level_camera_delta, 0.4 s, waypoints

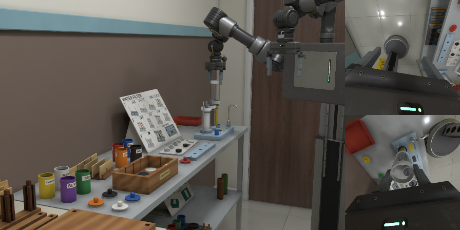R 250 232 2461, 0 100 0, 85 0 -52, 57. L 438 120 1660, 0 100 0, -79 0 62, 110. Base. Camera 528, 0 17 99, 100 0 0

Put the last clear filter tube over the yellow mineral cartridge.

R500569500500500500490 L500500499 B500500500
